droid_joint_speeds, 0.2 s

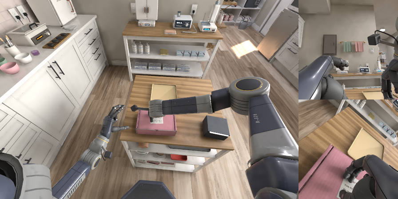R joints 9 81 -116 85 48 -60 96, 492 19 885, -12 4 -99, 99 1 -12, 24, tips 15 27 124, 24 66 124, 6 65 124, -10 41 66, -21 39 60. L joints -54 -36 34 97 13 32 40, 440 161 958, 70 -60 -37, -60 -23 -76, 96, tips 15 12 123, 24 -106 124, 6 -106 125, -10 -40 66, -21 -39 60. Torso joints 654. Base. Head 4 50. Camera 110 7 1510, 64 4 -77, 7 -100 0

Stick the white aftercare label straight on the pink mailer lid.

[0.00, 0.01, 0.02, 0.00, 0.03, -0.01, -0.02, 0.74, 0.000, 0.000, 0.000, 0.000, 0.000, 0.000, 0.000, 0.000, 0.000, 0.000, 0.000, 0.000, 0.000, 0.000, 0.000, -0.01, 0.00, 0.01, -0.01, 0.00, 0.00, 0.01, 0.00, 0.000, 0.000, 0.000, 0.000, 0.000, 0.000, 0.000, 0.000, 0.000, 0.000, 0.000, 0.000, 0.000, 0.000, 0.000, 0.000, 0.000, 0.000, 0.00, 0.00, 0.00]
